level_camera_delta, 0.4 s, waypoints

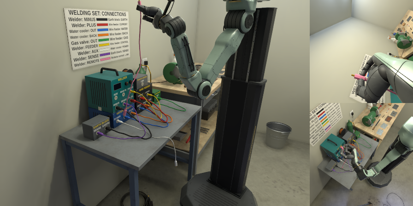R -80 -60 1111, -91 -31 29, 30 2 95, 1, tips 22 41 128, 25 68 130, 8 54 75, -14 52 67. Base. Camera 1480, 0 37 93, 100 0 0

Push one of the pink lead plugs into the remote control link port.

R593514607502548514499t503522488i505479487m500500499r500500499 B500500500
